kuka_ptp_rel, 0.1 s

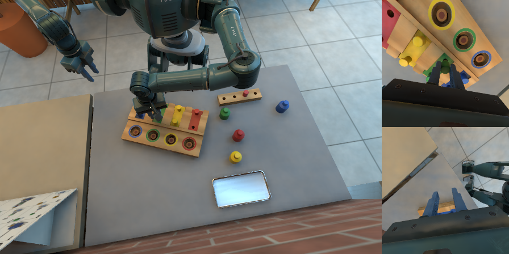R joints 132 50 -125 124 -68 76 -28, 361 -201 172, 0 0 -100, -100 -3 0, 32. L joints 95 28 -99 104 -87 82 108, 427 75 85, 0 -1 -100, 54 -84 0, 22. Torso joints 387. Base. Camera 694 323 728, -36 -13 -92, -28 96 -3

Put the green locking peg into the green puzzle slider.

L: PTP_REL {A1 -0.19, A2 0.02, A3 -0.14, A4 0.11, A5 -0.24, A6 -0.19, A7 0.11}
L: GRIP(13.7)
